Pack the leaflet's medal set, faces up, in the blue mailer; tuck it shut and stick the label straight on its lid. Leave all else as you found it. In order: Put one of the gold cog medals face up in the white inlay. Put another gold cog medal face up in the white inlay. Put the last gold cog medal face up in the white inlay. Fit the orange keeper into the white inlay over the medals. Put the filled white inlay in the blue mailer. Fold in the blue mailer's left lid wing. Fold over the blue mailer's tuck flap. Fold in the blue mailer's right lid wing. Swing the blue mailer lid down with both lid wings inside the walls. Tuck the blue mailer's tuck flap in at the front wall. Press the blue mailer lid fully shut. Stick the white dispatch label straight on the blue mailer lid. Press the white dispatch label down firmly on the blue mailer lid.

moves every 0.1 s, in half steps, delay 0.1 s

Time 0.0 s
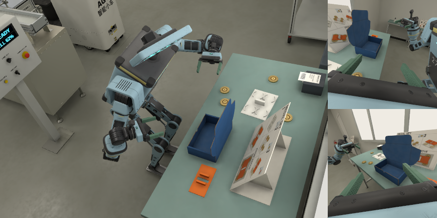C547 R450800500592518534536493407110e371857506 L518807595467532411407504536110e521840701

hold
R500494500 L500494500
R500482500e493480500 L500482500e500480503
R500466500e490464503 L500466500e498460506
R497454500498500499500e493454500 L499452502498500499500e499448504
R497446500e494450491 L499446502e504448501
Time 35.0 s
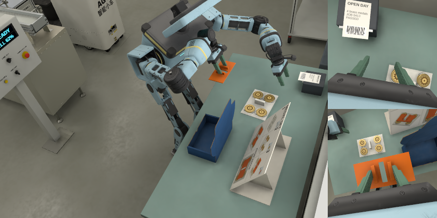C547 R542784582534592480449500414055e486744529 L630833586533592478445500416071e608791674

R567494589e574484585
R576534548500502497500e553514554
R576572501500502497500
R569594463
R558598445
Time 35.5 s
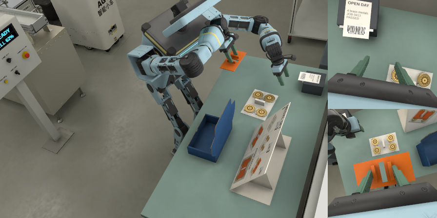C547 R560792596533592479447499415055e500749541 L629833586532592479445500416071e608791674

R554600438500502497500
R552602437e502574480
R551602438
R551600438500500500500
R550596440499502499500
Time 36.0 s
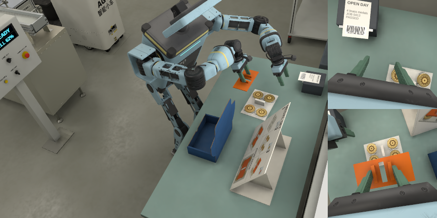C547 R576819581533592479446500416055e501767538 L629833586532592479445500416071e608792674

R544590445
R533570457
R522548468
R510524481 L500500500
R501508493
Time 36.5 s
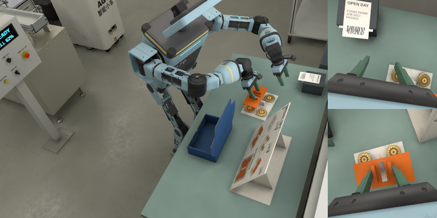C547 R585838570533592479445501416055e502777539 L630832586532592479445500416071e608792674

hold
hold
R514510497499500501500
R528520497500498503500
R530526498
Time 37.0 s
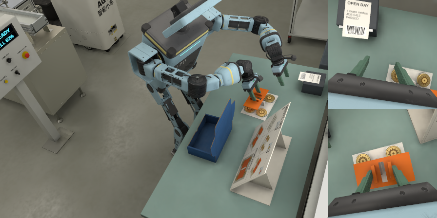C547 R588840569533592478445500416055e504778542 L629832586532592479445500416071e608792674

R523526497
R510526498
R501528499
R498530496
R498526496499500501500
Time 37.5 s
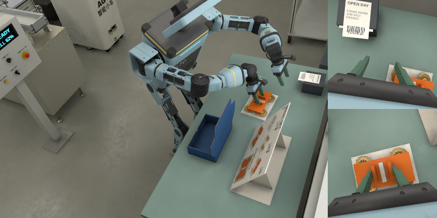C547 R592847569533592480446501416055e506783545 L630832586532592479445500416071e608792674

R497514497
hold
hold
R498504496500500500516
hold
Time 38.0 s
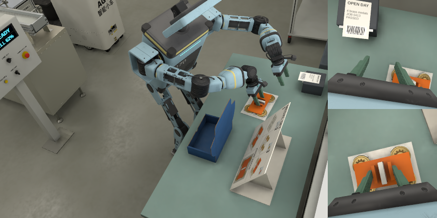C547 R592849569532592479446499416058e506784545 L630833586532592479445500416071e608792674

hold
hold
hold
hold
R499478501 L487502493500514500500
R494456500 L474504486500530500503
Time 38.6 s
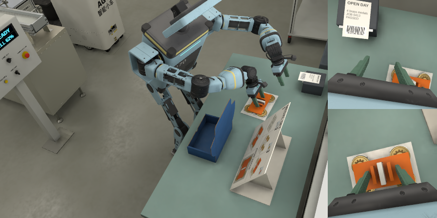C547 R591849569532592479446499416071e506783545 L629833586532592478444500417071e608792674

R472446492 L463504481503542500500
R442448483 L454506475503552500500
R417462471 L449506473501556501500
R400480465e430476422 L450508474501558501504
R393492464e425480425 L449508476501558501500
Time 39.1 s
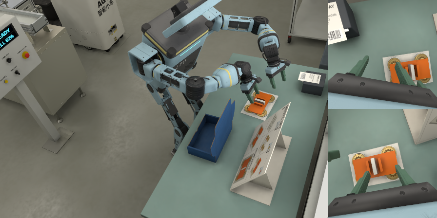C547 R577837564533592479446499416071e494775529 L617834580519593468413501451078e608792674

R392492465e419484431 L449506476501556501500
R390494464e415490438 L450508477501556501500
R393492464e414488445 L450504477501558501504
R399496467e414492454 L449508478501558501500
R407494469e417494462 L450506480501556501500
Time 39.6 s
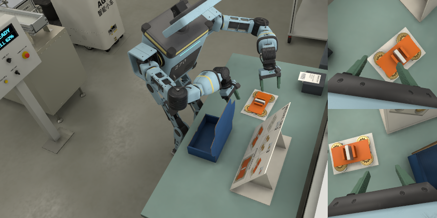C547 R548834554533592478446499416071e470772513 L603836574499593464400501504082e608793669

R432494476e434494473 L450504480501556501500
R454500484e457498484 L452508481503554500503
R477500492501500501500e479496493 L462504485501544501500
Re493498499 L474504489501530501500
L487502496500516500500
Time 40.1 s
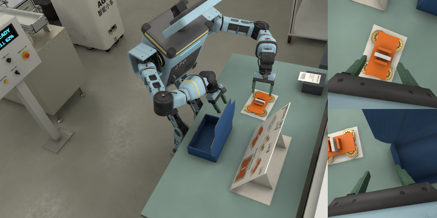C547 R534833549533592479446500416071e459771509 L591837569483594470413500549085e606794661

L496500499
hold
L500500500500500500500
L501504499500500500495
L500520492500502500500
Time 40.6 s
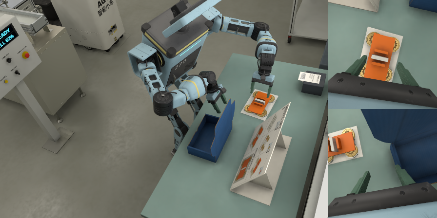C547 R534833549533592479446500416071e459771509 L590838568482594471415500553081e606794661

L498538484500504500500
L500542486500504500500
L500538492
L498534496
L500528500
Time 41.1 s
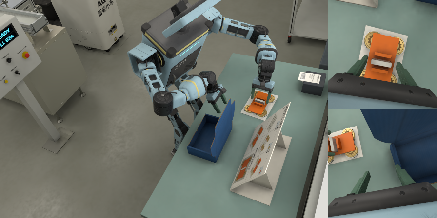C547 R534833549533592479446500416071e459771509 L590848565481594471417500555080e604799658

L500518500
L500506500
hold
L500498500500500500460
L500500500500500500460
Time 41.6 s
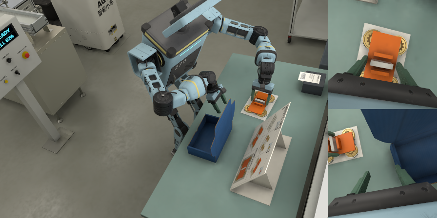C547 R534833549533592479446500416071e459771509 L590850565481594471417500555076e604800658

L500500500500500500460
L500500500500500500460
L500500500500500500490
L500500500500500500490
L500500500500500500490
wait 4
L500484500
L501466501
L507440504
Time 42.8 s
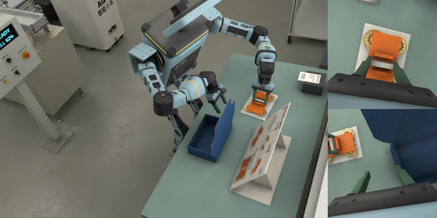C547 R535834549532592479446500416071e459771509 L590848566481594472417500555059e604799658

R499498501 L514428514
L532430530500500500500
L546444544
L555464553
L556478557
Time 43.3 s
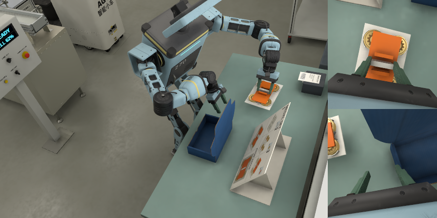C547 R535833549533592479446500416071e459771509 L599834575481594472417500555059e608792666

L553482554
L548482546
L536484535
L523488525
L512490514
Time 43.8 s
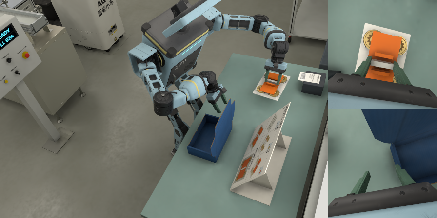C547 R535833549532592479446500416071e459771509 L611832586481594472417500555059e609790676

hold
hold
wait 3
B499497502
B499493504
B498489505
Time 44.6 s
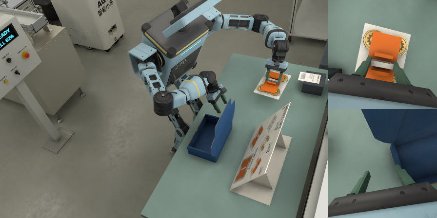C547 R534833549532592479447499415071e459771508 L611832586481594472416500555059e607790677

B497486506
B497482508
B497479510
B496476512
B495474513
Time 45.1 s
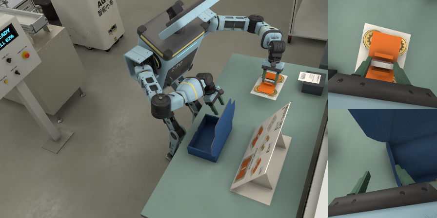C547 R529833546533592480449500414071e455771502 L605832585482594471415500552059e597790676

B495472514
B495469516
B495467517
B494465517
B494464517
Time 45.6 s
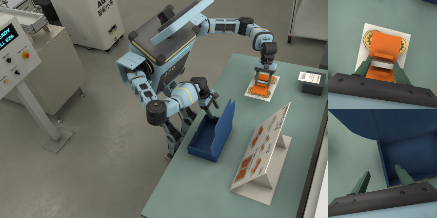C547 R521833540534592482454500411071e449771491 L594832584484594470412500547059e581790673

B494463518
L500492500 B494462519
B493462519
B493462519
B494462518
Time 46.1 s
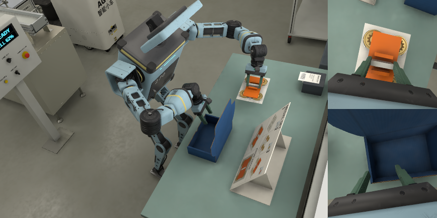C547 R510833531535592485461500408071e443771478 L580832580486594469409500541059e561790669

B494463518
B494464518
B494465517
B494467516
B495469515
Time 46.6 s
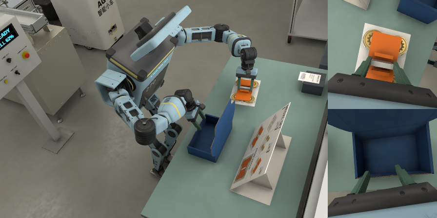C547 R501833523536592487467500406071e437771465 L568832576488594468406500534059e542790663

B495471514
B496474513
B496477512
B496480510
B497483508
